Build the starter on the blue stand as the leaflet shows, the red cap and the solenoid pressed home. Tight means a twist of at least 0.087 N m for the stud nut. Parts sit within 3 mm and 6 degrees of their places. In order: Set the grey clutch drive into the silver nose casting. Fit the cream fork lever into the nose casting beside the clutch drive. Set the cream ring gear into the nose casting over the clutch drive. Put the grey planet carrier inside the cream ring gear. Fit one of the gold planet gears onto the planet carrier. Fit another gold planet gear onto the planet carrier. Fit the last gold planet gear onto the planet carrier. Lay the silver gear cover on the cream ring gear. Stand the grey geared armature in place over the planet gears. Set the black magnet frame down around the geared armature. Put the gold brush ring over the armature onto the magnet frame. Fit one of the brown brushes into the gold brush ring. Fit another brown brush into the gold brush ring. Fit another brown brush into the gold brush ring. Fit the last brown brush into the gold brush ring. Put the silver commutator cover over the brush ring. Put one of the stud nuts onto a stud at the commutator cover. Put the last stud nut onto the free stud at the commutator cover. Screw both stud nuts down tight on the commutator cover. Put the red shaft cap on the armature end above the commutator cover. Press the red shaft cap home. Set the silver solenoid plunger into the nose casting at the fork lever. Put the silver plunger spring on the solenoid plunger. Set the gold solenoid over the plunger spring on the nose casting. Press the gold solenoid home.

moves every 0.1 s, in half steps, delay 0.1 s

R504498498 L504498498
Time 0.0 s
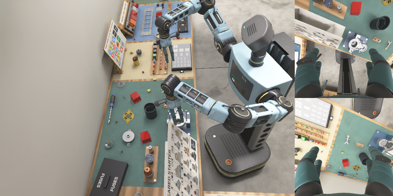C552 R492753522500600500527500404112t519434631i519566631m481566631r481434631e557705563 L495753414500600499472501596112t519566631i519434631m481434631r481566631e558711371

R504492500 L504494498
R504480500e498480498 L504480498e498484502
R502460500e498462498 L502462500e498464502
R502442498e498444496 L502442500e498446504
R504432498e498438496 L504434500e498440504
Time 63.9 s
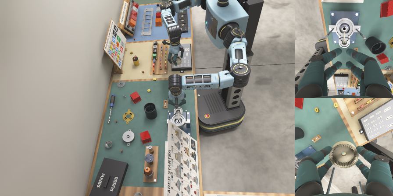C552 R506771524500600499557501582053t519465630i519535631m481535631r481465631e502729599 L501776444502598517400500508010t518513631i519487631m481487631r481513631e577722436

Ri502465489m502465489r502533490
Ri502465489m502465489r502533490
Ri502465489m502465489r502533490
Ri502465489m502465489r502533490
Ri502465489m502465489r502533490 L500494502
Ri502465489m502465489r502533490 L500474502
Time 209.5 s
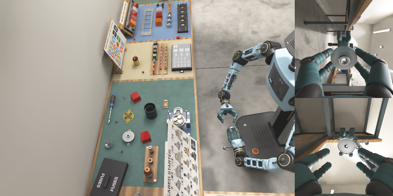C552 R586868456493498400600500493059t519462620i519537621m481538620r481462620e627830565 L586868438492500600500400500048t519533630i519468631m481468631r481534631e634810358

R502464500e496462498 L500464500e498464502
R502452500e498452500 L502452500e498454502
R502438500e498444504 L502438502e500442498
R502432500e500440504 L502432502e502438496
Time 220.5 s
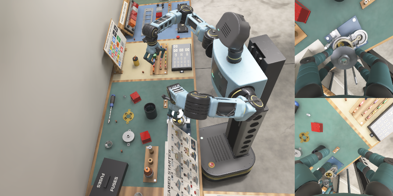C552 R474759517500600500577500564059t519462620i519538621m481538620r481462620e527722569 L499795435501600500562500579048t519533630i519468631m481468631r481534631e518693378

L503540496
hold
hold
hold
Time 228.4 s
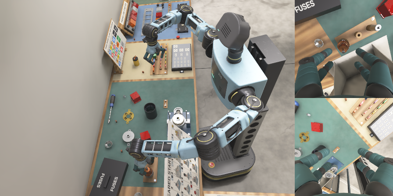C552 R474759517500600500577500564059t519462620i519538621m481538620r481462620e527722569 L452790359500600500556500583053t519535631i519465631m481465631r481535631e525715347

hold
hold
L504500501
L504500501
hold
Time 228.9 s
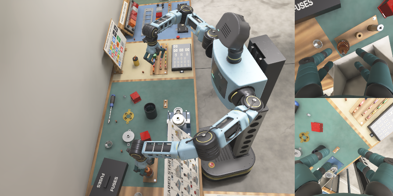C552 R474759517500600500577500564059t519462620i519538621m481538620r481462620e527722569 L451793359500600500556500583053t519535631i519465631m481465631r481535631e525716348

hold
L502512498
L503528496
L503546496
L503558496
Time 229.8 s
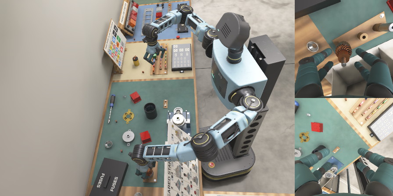C552 R474759517500600500577500564059t519462620i519538621m481538620r481462620e527722569 L451806358500600500556500583053t519535631i519465631m481465631r481535631e523722349

L502550500
L502536500
hold
hold
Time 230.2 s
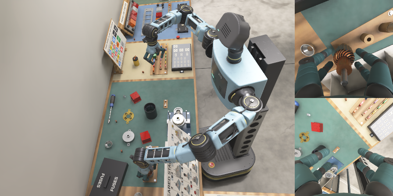C552 R474759517500600500577500564059t519462620i519538621m481538620r481462620e527722569 L451813358500600500556500583053t519535631i519465631m481465631r481535631e522727351

L504502501
hold
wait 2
Lt500488500i500512500m500512500r500488500
hold
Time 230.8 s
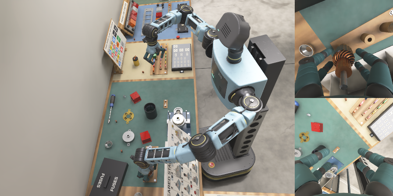C552 R474759517501600500577500564059t519462620i519538621m481538620r481462620e527722569 L451814359500600500556500583053t519535631i519465631m481465631r481535631e522728351

Lt500495500i500504500m500504500r500495500
Lt500490497i500518495m500518495r500483495
Lt500474489i500539481m500538481r500463482
Lt499469485i500546473m500545473r500456474
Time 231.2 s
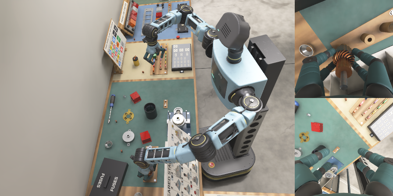C552 R474759517501600500577500564059t519462620i519538621m481538620r481462620e527722569 L451814359500600500556500583035t519525631i519474631m481475631r481525630e522728351

L502496498t499471486i500543475m500541476r500458476
L502494498t499473488i500542477m500539478r500460478
L502488498t499474489i500541477r500461479
L502478500t499473488i500543475m500541477r500460477
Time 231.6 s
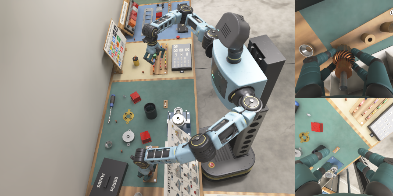C552 R474759517501600500577500564059t519462620i519538621m481538620r481462620e527722569 L451815358500600500556500583032t520523630i519475630m481477630r481523630e522728351

L502466500t499470485i500547470m500544472r500456472
L504452501t499467482i500550465m500547467r500453467
L504446501t499466481i500551463m500548465r500451465
L504444501t498466482r500452466e505468497
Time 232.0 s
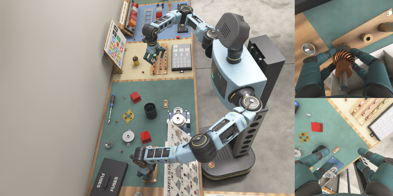C552 R474759517501600500577500564059t519462620i519538621m481538620r481462620e527722569 L451810358500600500556500583032t520523629i519475630m481477630r481523630e522726350

L502456502i500550464m500547466
L502470500t498468483i500550465m500547467r500454468
Li500549466m500546468
hold
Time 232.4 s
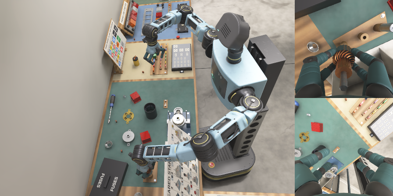C552 R474759517501600500577500564059t519462620i519538621m481538620r481462620e527722569 L451804358500600500556500583032t520523629i519475630m481478630r481522630e523722349

Lt498468484i500549467r500455469
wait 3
L504492503
hold
L506492503m501545469r501455470
hold
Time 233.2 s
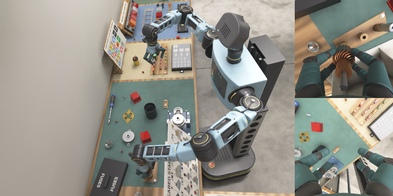C552 R474759517501600500577500564059t519462620i519538621m481538620r481462620e527722569 L451804358500600500556500583032t520523629i519475630m481478630r481523630e523722349

hold
hold
L502468500
L502440500
L502402500
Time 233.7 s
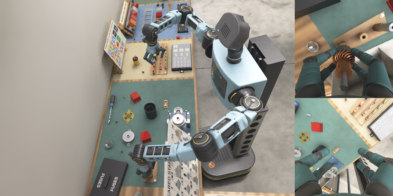C552 R474759517501600500577500564059t519462620i519538621m481538620r481462620e527722569 L452804359500600500556500583032t520523629i519475630m481478630r481523630e523721349

L506378503
L510360512
L518354525
L529356544e525434496
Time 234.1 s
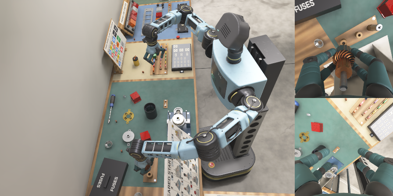C552 R474759517501600500577500564059t519462620i519538621m481538620r481462620e527722569 L452788359500600500556500583032t520523629i519475630m481478630r481523630e526714347

L541362560e527434498
L549368571t498469485i501549466m501545469r501455470e526434502
L554372578e526440504
L557378585e523442510
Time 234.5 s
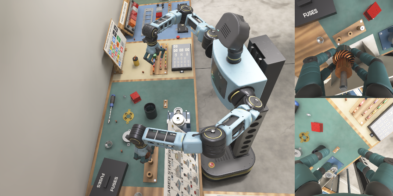C552 R474759517501600500577500564059t519462620i519538621m481538620r481462620e527722569 L456767366499600500556500583032t520523629i519475630m481478630r481523630e531704345

L560388589e520446514
L566408601i501549466m501545469r501455470e518452515
L574432612i501549466m501545469r501455470e513458518
L581458621i501549466m501545469r501455470e509464520
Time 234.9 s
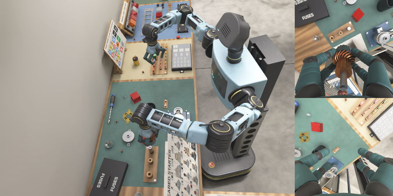C552 R474759517501600500577500564059t519462620i519538621m481538620r481462620e527722569 L465749380499600500556501583032t520523629i519475630m481478630r481523630e535695346

L584476626i501549466m501545469r501455470e502468525
L586488628i501549466m501545469r501455470e497470530
L586494628i501549466m501545469r501455470e492470537
L586498628i501549466m501545469r502455470e488468545
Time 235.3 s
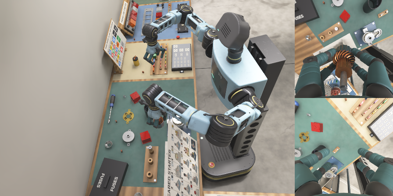C552 R474759517501600500577500564059t519462620i519538621m481538620r481462620e527722569 L477745399499600499556501583032t520523629i519475630m481478630r481523630e536689350

L584504628i501549466m502545469r502455470e483470550
L581524621i501549466m502545469r502455470e476476555
L575550610i502549466m502545469r502455470e470486556
L563582592i502549466m502545469r502455470e465500553
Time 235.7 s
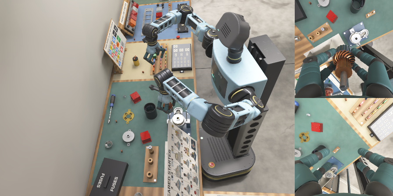C552 R474759517501600500577500564059t519462620i519538621m481538620r481462620e527722569 L489746419499600499556501583032t520523629i519475630m481478630r481523630e534684357

L553608572i502549466m502545469r502455470e459514550
L536628549i502549466m502545469r502455470e454528543
L525636531i502549466m502545469r502455470e453536539
L516634515i502549466m502545469r502455470e454542533
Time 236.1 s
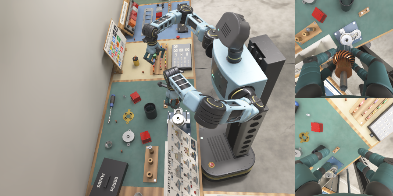C552 R474759517501600500577500564059t519462620i519538621m481538620r481462620e527722569 L498762432499600499556501583032t520523629i519475630m481478630r481523630e528685365

L511626506i502549466m502545469r502455470e458544529
L508604501i502549466m502545469r502455470e465540525
L506578499i502549466m502545469r502455470e474532520
L506546501i502549466m502545469r502455470
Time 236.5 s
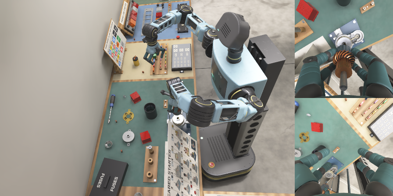C552 R474759517501600500577500564059t519462620i519538621m481538620r481462620e527722569 L499783434500600499556501583032t520523629i519475630m481478630r481523630e521692370

Li502549466m502545469r502455470
L504504499i502549465m502545469r502455469
Li502549465m502545469r502455469
Li502549465m502545469r502455469
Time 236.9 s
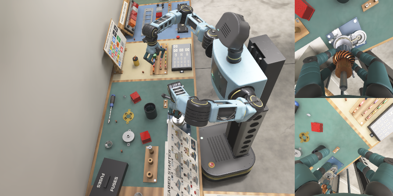C552 R474759517501600500577500564059t519462620i519538621m481538620r481462620e527722569 L499789435500600500556500583032t520523629i519475630m481478630r481523630e519694372

Li502549465m502545468r502455469
Li502549465m502546468r502455469
Li502549465m502546468r502455469
Li502549465m502546469r502455469
L503494496i502549465m502546468r502455469
Li502549465m502546468r502455469
Li502549465m502545468r502455469
Li502549465m502545469r502455469
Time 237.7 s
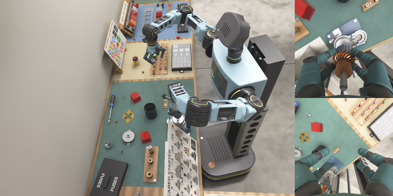C552 R474759517501600500577500564059t519462620i519538621m481538620r481462620e527722569 L499789434500600500556500583032t520523629i519475630m481478630r481523630e519694372

Li502549465m502545469r502455469
Li502549465m502546469r503455469
L502498500i502549465m503546468r503455469
L502502500i502549465m503546468r503455469
L502506500i502549465m503546468r503455469
L502508498500502500500i502549465m503545469r503455470
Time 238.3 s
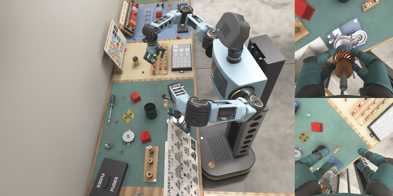C552 R474759517501600500577500564059t519462620i519538621m481538620r481462620e527722569 L499790434500600500556500583032t520523629i519475630m481478630r481523630e519694372

L502508498i503549465m503545469r503455470
L502508498i503549465m503545469r503455470
L502508498i503549465m503546468r503455469
L504508499i503549465m503546468r503455469
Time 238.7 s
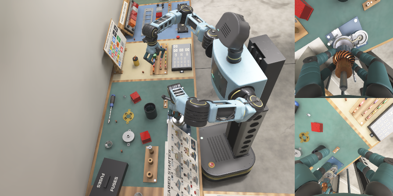C552 R474759517501600500577500564059t519462620i519538621m481538620r481462620e527722569 L499792434500600500557500582032t520523629i519475630m481478630r481523630e518695373

L504508499t497469486i503549465m503545469r503455470
L504508499i503549465m503545469r503455470
L502508498i503549465m503545469r503455470
L502510498i503549465m503545469r503455469
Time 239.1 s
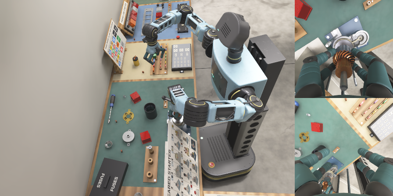C552 R474759517501600500577500564059t519462620i519538621m481538620r481462620e527722569 L499794434500600500557500582032t519524630i519475630m481478630r481523630e518696373

L502510498i503548465m503545469r503455470
L502510498i503548465m503545469r503455470
L502506498t498469486i503548466m503545470r503455471
Li503548466m503545470r503455470
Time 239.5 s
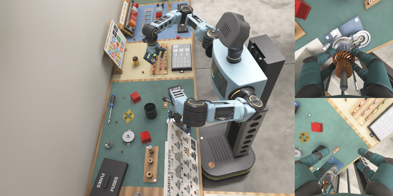C552 R474759517501600500577500564059t519462620i519538621m481538620r481462620e527722569 L499797434500600500557500582032t519524630i519475630m481478630r481523630e517698374

Li503548466m503545470r503455470
Li503548466m503545470r503455470
Li503548466m503545470r503455470
Li503548466m503545470r503455470
L502500498t499476490i502540477m502537480r502464480
Lt499492498i501515496m501514496r501486496
Lt500501500i500499500m500499500r500501500
Lt500503500i500497500m500497500r500503500
Lt500505500i500495500m500495500r500504500
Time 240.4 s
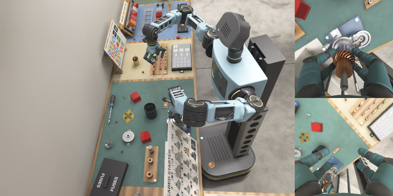C552 R474759517500600500577500564059t519462620i519538621m481538620r481462620e527722569 L499797434500600500557500582035t520525630i519474631m481476630r481524630e517698374

Lt499507500i500493500m500491500r500507500
Lt499508501m500491501r500508501
Lt499504501i500497501m500494501r500506501
L504496499r500503501
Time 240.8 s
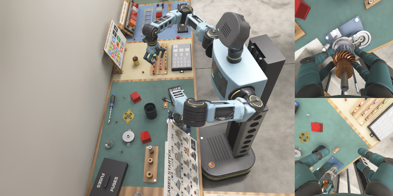C552 R474759517501600500577500564059t519462620i519538621m481538620r481462620e527722569 L499797434500600500557500582048t519532630i519468631m481469631r481531630e517698374

L504482499m500500499
L502464498m500501500
L502436498
L502412498
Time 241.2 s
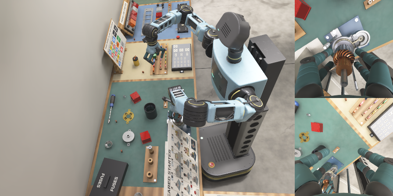C552 R474759517501600500577500564059t519462620i519538621m481538620r481462620e527722569 L499794434500600500557500582050t519533631i519467631m481467631r481534631e518696373

L502386498e537452474
L502372498
L502370498500500500500
L502378498
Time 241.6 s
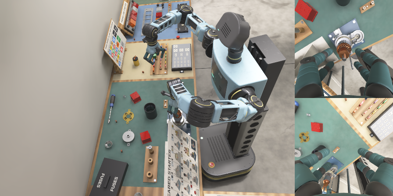C552 R474759517501600500577500564059t519462620i519538621m481538620r481462620e527722569 L499779434499600500557500582050t519533631i519467631m481467631r481534631e522690369

L502400498
L502424498
L502454498
hold
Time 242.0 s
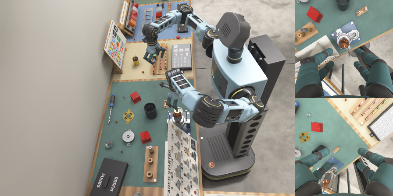C552 R474759517501600500577500564059t519462620i519538621m481538620r481462620e527722569 L499761434499600500557500582050t519533631i519467631m481467631r481534631e528685366

L502490498
hold
hold
hold
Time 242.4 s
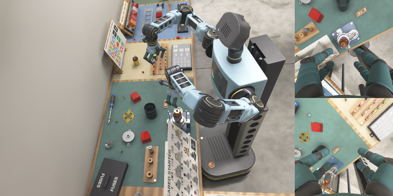C552 R474759517501600500577500564059t519462620i519538621m481538620r481462620e527722569 L499759434500600500557500583050t519533631i519467631m481467631r481534631e528685366

B500499503
B500495514
L502500498 B500488529
B501482544
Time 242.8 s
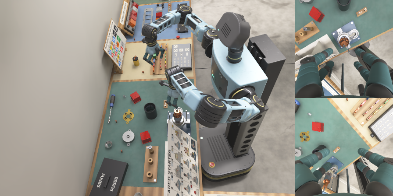C552 R472759515500600500575500566059t519462620i519538621m481538620r481462620e525722569 L500759433500600500554500584050t519533631i519467631m481467631r481534631e529685366

B502477556
B502474566
B502471573
B502469577
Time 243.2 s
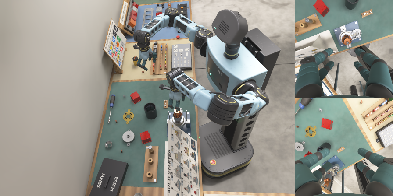C552 R461759505501600500564500577059t519462620i519538621m481538620r481462620e506722567 L501759429500600500540500592050t519533631i519467631m481467631r481534631e541685367

B502469577
B502471573
B502475565
B502479554
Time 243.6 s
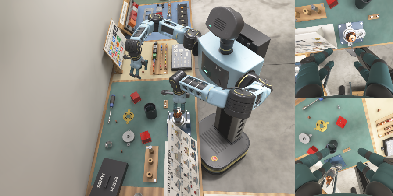C552 R449759490501600500546500589059t519462620i519538621m481538620r481462620e480722559 L504759424500600500519500598050t519533631i519467631m481467631r481534631e557685371

B501483542
B501489527
B500495512
hold
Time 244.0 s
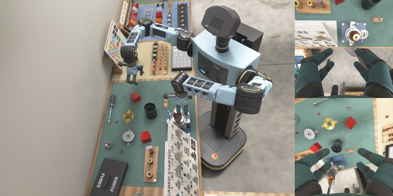C552 R444759480501600500536500593059t519462620i519538621m481538620r481462620e465722552 L506759421500600500509500600050t519533631i519467631m481467631r481534631e566685375

hold
hold
hold
hold
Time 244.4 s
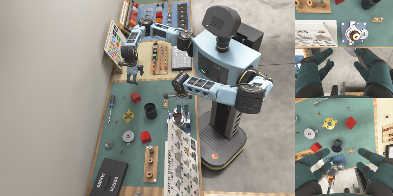C552 R444759480500600500536500593059t519462620i519538621m481538620r481462620e465722552 L507759421500600500509500600050t519533631i519467631m481467631r481534631e566685376

Rt500498501i500502501m500502501r500498501
Rt500491506i500509506m500508506r500492506
Rt500482510i500519510m500518510r500482510
Rt500478509i500522509m500522509r500480510
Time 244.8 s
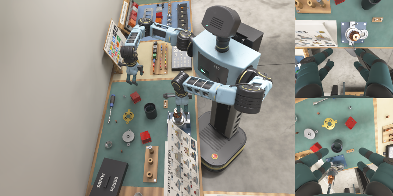C552 R444759481501600500536500593069t519457624i519542624m481542623r481458623e465722552 L507759421500600500509500600050t519533631i519467631m481467631r481534631e566685376

Rt500482506i500521506m500521506r500479506
Rt500489502i500513502m500513502
Rt500495500i500506500
hold
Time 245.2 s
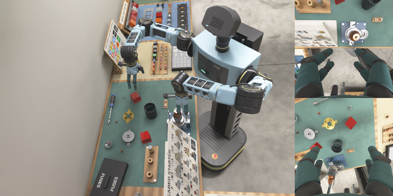C552 R444759481501600500536500593112t519435632i519565631m481565631r481435631e465722552 L507759421500600500509500600050t519533631i519467631m481467631r481534631e566685376

hold
R509518492t500512500i500488500m500488500r500512500 L516500477500486500500
R515540481 L531500453500468500500
R522568469500502500500t500511500i500489500m500488500 L549500421500448500500
R528586459t500501500i500497500m500497500r500503500 L560498397500432500500
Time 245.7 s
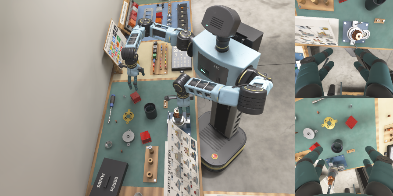C552 R445763479501600500536500593095t519445631i519556632m481556631r481444632e465722551 L509759417500600500499500600050t519533631i519467631m481467631r481534631e568685374

R532604454499504502500t500513501i500481502m500481502r500519502 L567498379500422500500e608504459
R533614450499504502500t500504500i500496500m500496500r500503500 L569498371500416500500e613510463
R534618448499506502500i500498499r500502499 L569500368500414500500e613520466
R535618451t500510500i500485499m500485499r500514499 L567500367500412497500e610546460
